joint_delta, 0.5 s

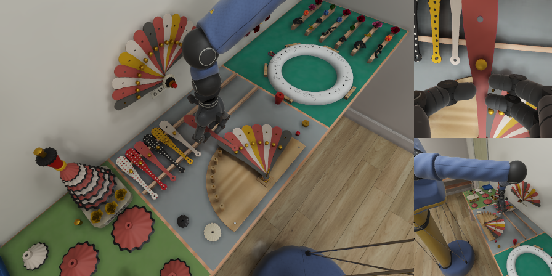R joints 84 28 -117 98 -61 -10 -113, 711 -125 878, 1 0 -100, 3 -100 0, 13, tips 0 -21 159, 15 16 160, -15 14 160. Torso joints 915. Base. Camera 377 166 1590, 40 -32 -86, -72 -69 -8

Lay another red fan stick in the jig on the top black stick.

R493551474636505427518487t500503499i500498499m500499500 T501 B500500500
